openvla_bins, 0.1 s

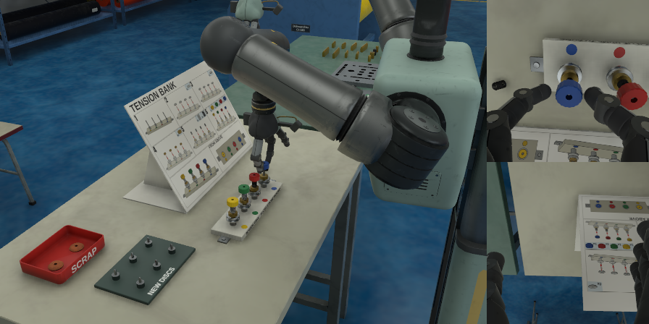R 21 -334 1509, 1 89 46, -30 44 -85, 126, tips 0 -75 145, 23 74 147, 0 74 147, -23 74 147. L 54 1 1334, 3 87 49, -43 45 -78, 33, tips 0 26 145, 23 -102 129, 0 -24 147, -23 -100 132. Base. Camera 701, -1 -89 -46

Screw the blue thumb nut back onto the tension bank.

128 128 128 128 128 128 255 128 128 128 128 128 128 128 128 128 128 128 128 128 128 128 127 89 108 63 128 127 128 128 128 128 128 130 128 128 128 128 128 128 128
